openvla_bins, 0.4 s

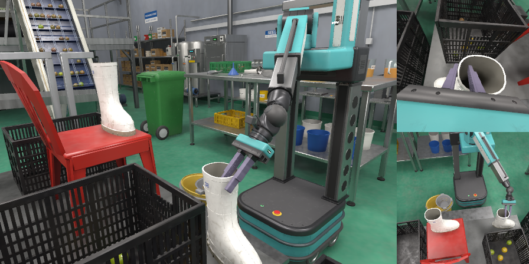R 83 162 822, -60 79 -13, -50 -24 83, 31. Camera 1107, -3 -96 -28

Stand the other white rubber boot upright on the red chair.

128 128 128 128 128 128 0
